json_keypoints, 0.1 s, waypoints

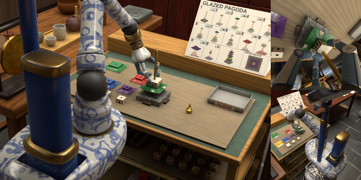R 509 1 908, 0 -46 -89, 1 -89 46, 48, tips 0 10 120, 37 21 147, -38 21 147. Base. Camera -944 -722 1777, 76 42 -50, 50 -87 4
{"arm": {"points": [508.8, 56.3, 1015.1, 508.4, 31.7, 892.8, 509.0, -28.9, 924.0], "thumb": [0.0, 10.1, 120.5], "index": [37.2, 21.0, 146.9], "middle": [-37.9, 21.1, 147.1]}, "base": [0.0, 0.0, 0.000]}

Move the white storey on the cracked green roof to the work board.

{"arm": {"points": [508.4, 50.6, 1004.1, 508.0, 26.1, 881.7, 508.5, -34.9, 913.2], "thumb": [0.0, 10.0, 120.5], "index": [37.3, 21.1, 146.9], "middle": [-38.4, 21.1, 147.1]}, "base": [0.2, 0.0, 0.000]}
